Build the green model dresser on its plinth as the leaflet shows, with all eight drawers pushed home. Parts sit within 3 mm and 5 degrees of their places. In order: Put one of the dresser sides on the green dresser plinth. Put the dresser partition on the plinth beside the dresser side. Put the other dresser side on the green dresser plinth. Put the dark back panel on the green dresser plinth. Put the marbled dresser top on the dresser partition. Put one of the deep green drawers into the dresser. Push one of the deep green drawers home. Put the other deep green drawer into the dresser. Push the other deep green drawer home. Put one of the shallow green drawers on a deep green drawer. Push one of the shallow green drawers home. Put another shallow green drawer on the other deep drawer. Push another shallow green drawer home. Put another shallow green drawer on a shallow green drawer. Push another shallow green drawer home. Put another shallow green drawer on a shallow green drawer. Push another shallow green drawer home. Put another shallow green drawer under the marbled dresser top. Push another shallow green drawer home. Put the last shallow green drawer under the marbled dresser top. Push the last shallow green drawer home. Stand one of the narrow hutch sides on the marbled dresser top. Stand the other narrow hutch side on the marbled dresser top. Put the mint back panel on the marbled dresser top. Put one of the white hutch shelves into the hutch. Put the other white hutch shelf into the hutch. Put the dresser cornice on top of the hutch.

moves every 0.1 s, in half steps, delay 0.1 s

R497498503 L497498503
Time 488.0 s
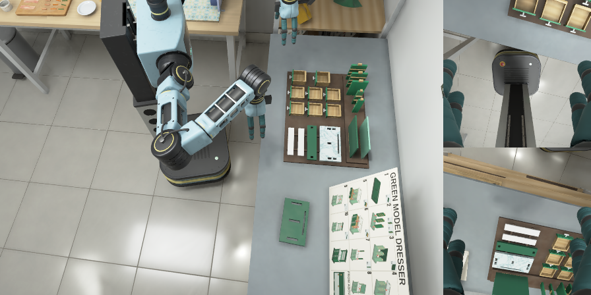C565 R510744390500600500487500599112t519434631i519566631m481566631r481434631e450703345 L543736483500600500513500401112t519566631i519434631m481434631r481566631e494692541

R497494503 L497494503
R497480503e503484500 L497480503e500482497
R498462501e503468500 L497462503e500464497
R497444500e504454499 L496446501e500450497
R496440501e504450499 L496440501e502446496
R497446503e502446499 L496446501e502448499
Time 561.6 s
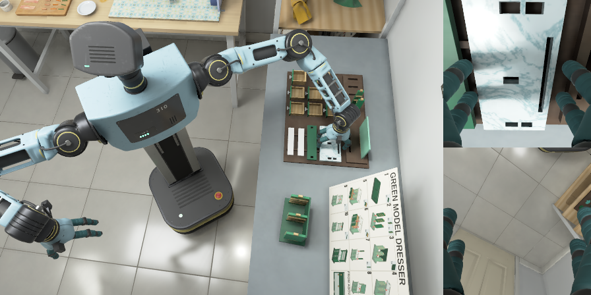C565 R377731289500600500589500546112t519434631i519566631m481566631r481434631e313690329 L591806395500600500599500488085t519551631i519449631m481449631r481551631e543708437

L504508499
L500510500
L498512501
L497508503
hold
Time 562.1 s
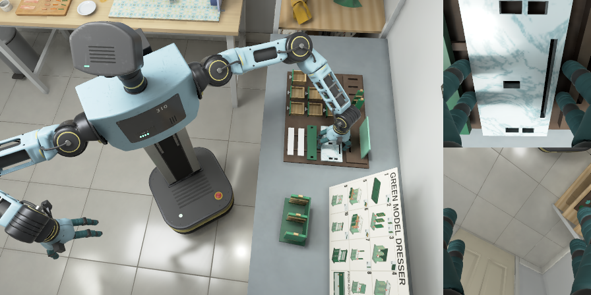C565 R377731289500600500589500546112t519434631i519566631m481566631r481434631e313690329 L591809394500600501599500489086t519551631i519449631m481449631r481551631e544710435

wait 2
Lt500495500i500504500m500506500r500496500
hold
Lt500495500i500504500m500506500r500496500
Lt500499500i500499500m500501500r500500499
Lt500493500i500510500m500511500r500490500
Lt500486500i500521500m500522500r500479500
Lt500481499i500528498m500530498r500472498
hold
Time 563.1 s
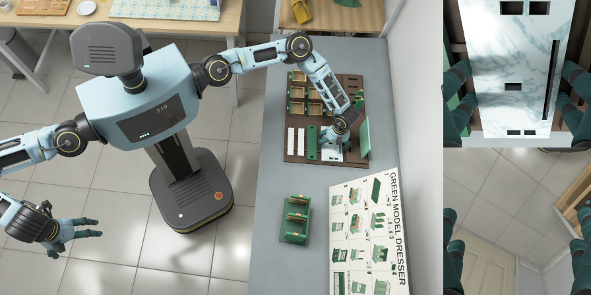C565 R377731289500600500589500546112t519434631i519566631m481566631r481434631e313690329 L591809395500600500599500488077t519546631i519453631m481453631r481547631e544710435

L497486500
L495466497
L488438489
L478410477
L463398458500502500500
L449402438
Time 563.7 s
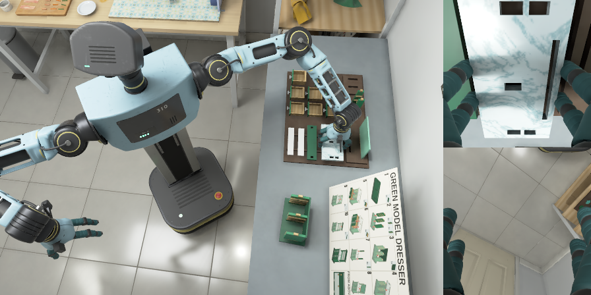C565 R377731289500600500589500546112t519434631i519566631m481566631r481434631e313690329 L590801393500600500599500489077t519546631i519453631m481453631r481546631e543706439

L435420421498504501500
L426442408
L421458402498504501500
L417466397
L417468397500504500500
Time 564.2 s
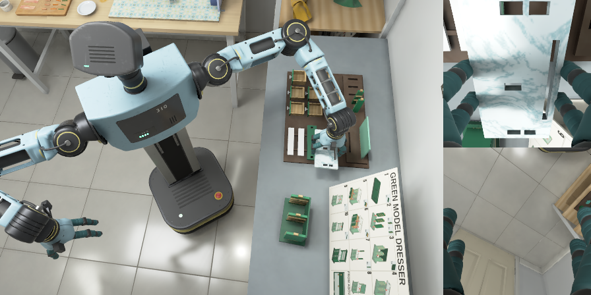C565 R377731289500600500589500546112t519434631i519566631m481566631r481434631e314691328 L577785376500600500599500486077t519546631i519453631m481453631r481546631e542704440

L415468399500504500500
L415470399500506500500e520524438
L415470399
L417472397498504501500
L417476397500504503500
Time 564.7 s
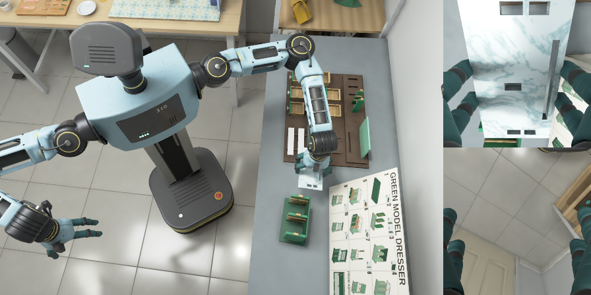C565 R377731289500600500589500546112t519434631i519566631m481566631r481434631e313690329 L559779355501600500599499483077t519546631i519453631m481453631r481546631e546709428

L417482397498504501500
L417486397498504501500
L414490397498504501500
L415494399500504500500e488520391
L427502412
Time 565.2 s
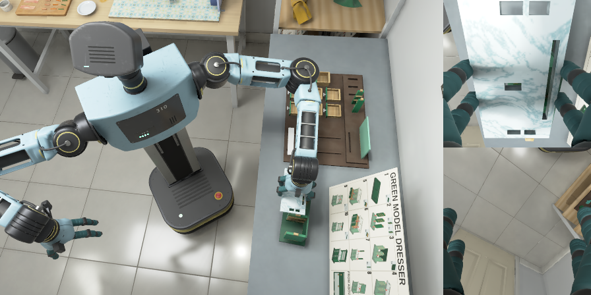C565 R377731289500600500589500546112t519434631i519566631m481566631r481434631e313690329 L542775332500600500598500481077t519546631i519453631m481453631r481546631e547715408

L447512435
L469516464
L485512486
hold
hold
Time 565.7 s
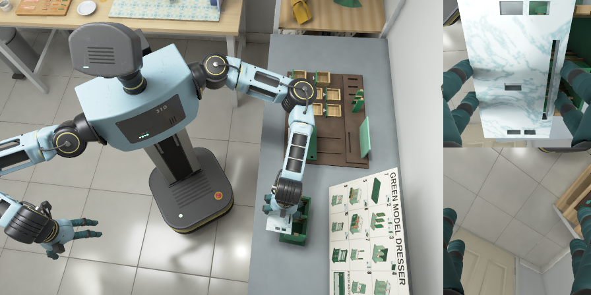C565 R377731289500600500589500546112t519434631i519566631m481566631r481434631e313690329 L531777319500600501598500480077t519546631i519453631m481453631r481546631e544718394

hold
hold
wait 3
L501498504
hold
hold
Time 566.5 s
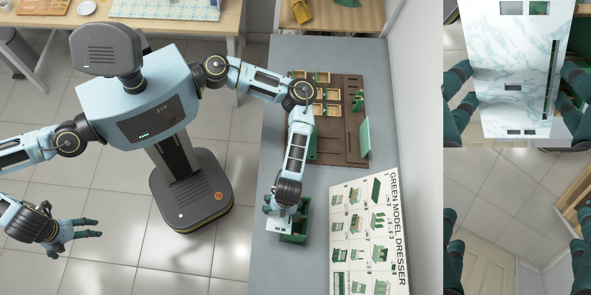C565 R377731289500600500589500546112t519434631i519566631m481566631r481434631e313690329 L531777319500600500598500480077t519546631i519453631m481453631r481546631e544718394

hold
L519502497
L539506493500502500500
L565510486
L578512486
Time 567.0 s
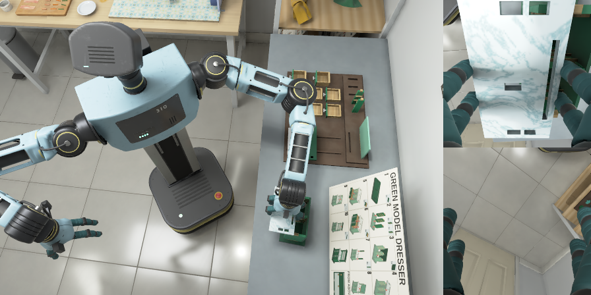C565 R377731289500600500589500546112t519434631i519566631m481566631r481434631e313690329 L535778318500600501598500479077t519546631i519453631m481453631r481546631e544718394

L572514488
L555512490
L530508495
L513502500
hold
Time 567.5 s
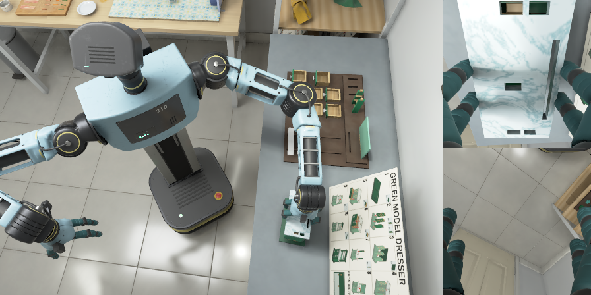C565 R377731289500600500589500546112t519434631i519566631m481566631r481434631e313690329 L547781316500600501598500479077t519546631i519453631m481453631r481546631e544718392

hold
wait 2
L498502501
L498506501
L500508503
L501510502
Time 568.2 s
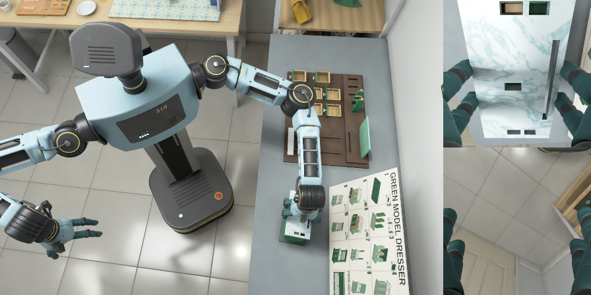C565 R377731289500600500589500546112t519434631i519566631m481566631r481434631e313690329 L547782316500600501598500479077t519546631i519453631m481453631r481546631e544719392

L501510502
L500510503
L500510503
L500510503
L500510503
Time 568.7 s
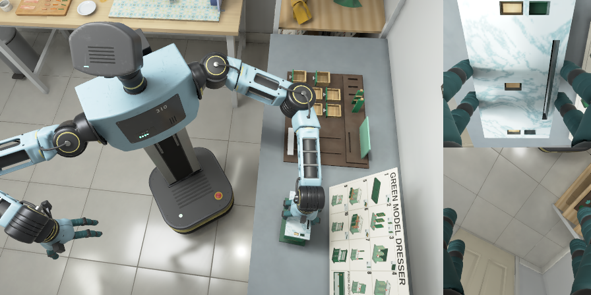C565 R377731289500600500589500546112t519434631i519566631m481566631r481434631e313690329 L547784316500600500598500479077t519546631i519453631m481453631r481546631e543719392

hold
L498506501
L498498501
hold
hold
L500500503
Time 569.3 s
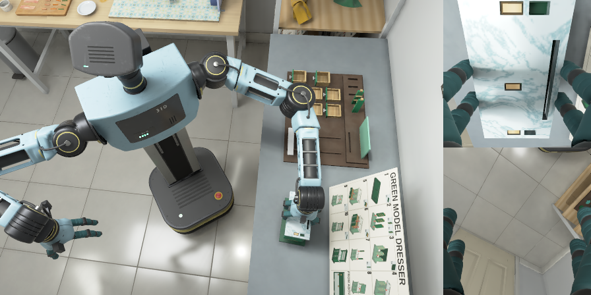C565 R377731289500600500589500546112t519434631i519566631m481566631r481434631e313690329 L547784316500600500598500479077t519546631i519453631m481453631r481546631e543720391

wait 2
Lt500489500i500516500m500517500r500484500
Lt500498500i500503500m500503500r500497500
Lt500502500i500498500m500498500r500502500
Lt500504500i500496500m500496500r500504500
Lt500508500i500493500m500494500r500507500
Li500493500m500494500
Lt500504500i500497500m500497500r500504500
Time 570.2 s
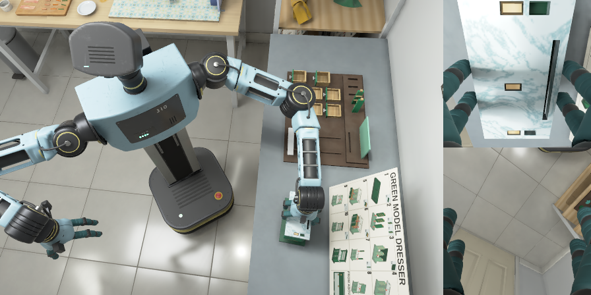C565 R377731289500600500589500546112t519434631i519566631m481566631r481434631e313690329 L547784316500600500598500479086t519551631i519448631m481449631r481551631e543720392

Lr500501500
L500494503t500499500i500501500
L500484503
L500468503
L498448501
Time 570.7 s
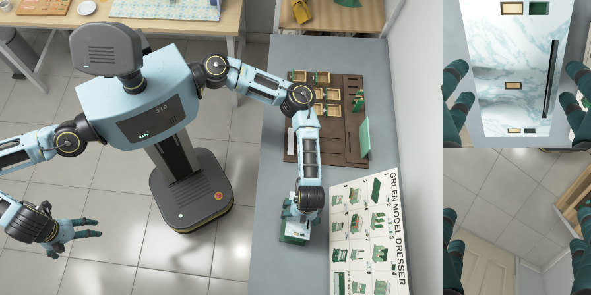C565 R377731289500600500589500546112t519434631i519566631m481566631r481434631e313690329 L547783316500600500598500479092t519554631i519446631m481446631r481554631e543719392

L498428501498500501500
L498412501
L500412503
L500422503
L500442503
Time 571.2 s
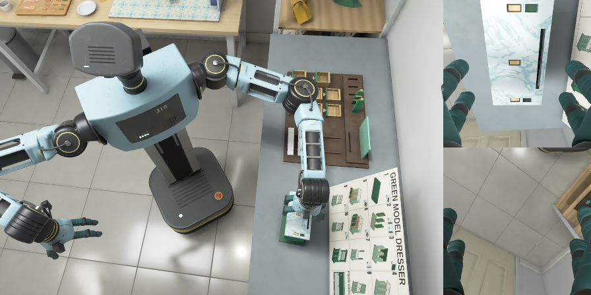C565 R377731289500600500589500546112t519434631i519566631m481566631r481434631e313690329 L547767316500600499598500479092t519554631i519446631m481446631r481554631e545715393

hold
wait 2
L500498503
hold
hold
R500492503e500496497 L498492501e499492496
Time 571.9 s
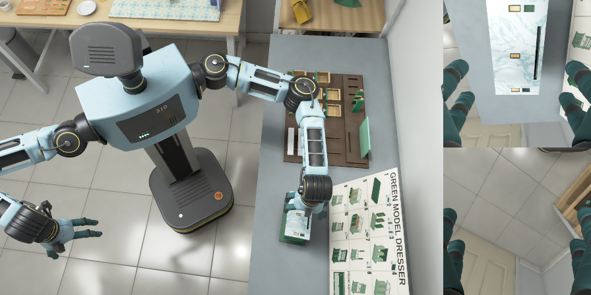C565 R377731289500600500589500546112t519434631i519566631m481566631r481434631e313690329 L547762316500600500598500479092t519554631i519446631m481446631r481554631e545712392

R500480503e500482497 L498480501e499478496
R500462503e500464497 L498462501e499460496
R500446503e502452496 L500444503e500448497
R498434504e502454493 L500434503e499444496
R498434504e502454493 L500434503e499444496
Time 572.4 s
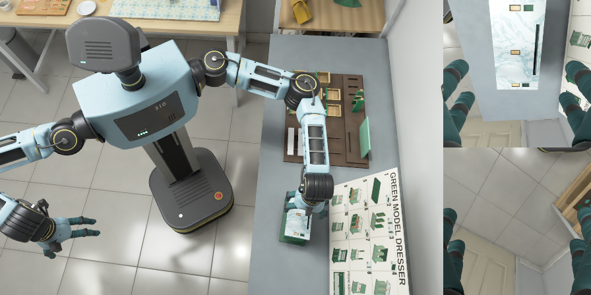C565 R377726289500600500589500546112t519434631i519566631m481566631r481434631e313685329 L547757316500600500598500479092t519554631i519446631m481446631r481554631e545707392

R498438501e502452493 L500438503e499444496
R498444501e502446496 L500444503e499444496
R498444501e500444497 L500444503e500444497
R500444503e502444499 L500444503e499444496
R500450503e502448499 L500450503e499448496
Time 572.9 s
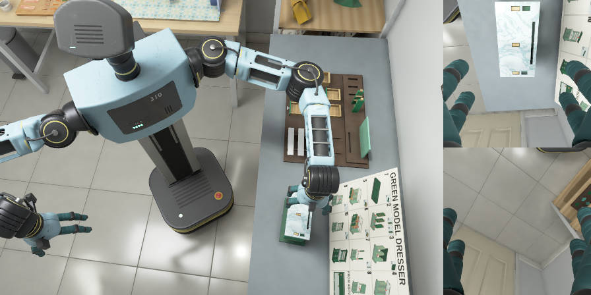C565 R377713289500600500589500546112t519434631i519566631m481566631r481434631e313674328 L547744316500600500598500479092t519554631i519446631m481446631r481554631e545695392

R500466503e500452500 L500466503e499458496
hold
hold
hold
hold
